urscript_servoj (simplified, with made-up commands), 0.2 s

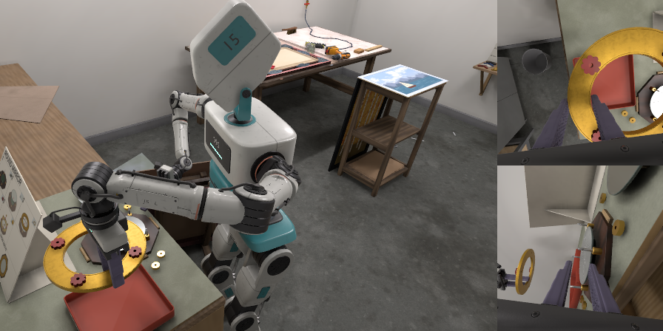R joints 32 76 -99 129 -92 -45 44, 370 -151 73, 79 61 -10, -7 -7 -100, 31. L joints 123 42 -111 72 112 -100 41, 527 318 292, 0 0 -100, 25 -97 0, 43. Torso joints 381. Base. Camera 533 903 969, -41 -72 -56, -89 45 7
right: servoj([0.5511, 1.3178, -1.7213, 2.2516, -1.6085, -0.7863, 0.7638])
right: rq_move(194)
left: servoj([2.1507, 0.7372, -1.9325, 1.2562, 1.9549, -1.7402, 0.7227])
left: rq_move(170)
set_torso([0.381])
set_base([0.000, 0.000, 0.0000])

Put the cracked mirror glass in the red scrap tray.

right: servoj([0.5504, 1.2853, -1.7187, 2.2236, -1.6111, -0.7786, 0.7683])
left: servoj([2.1552, 0.7378, -1.9259, 1.2032, 1.9471, -1.7663, 0.6755])
left: rq_move(190)
